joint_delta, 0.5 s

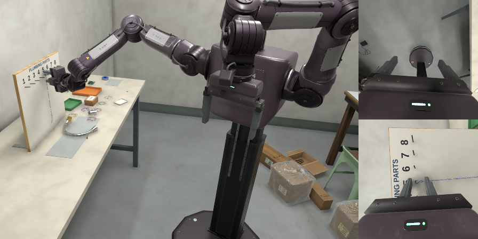R joints -13 109 -31 79 -47 -57 85, 305 -869 1096, -6 -99 -12, -6 13 -99, 33. L joints 151 8 -135 80 -77 64 144, 501 105 1270, 0 0 -100, 0 -100 0, 110. Torso joints 767. Base. Camera 1087 302 1594, -77 -44 -47, -53 85 8

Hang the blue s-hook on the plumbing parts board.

R520511478527478494528500 L500501500500500500500500 B500500500
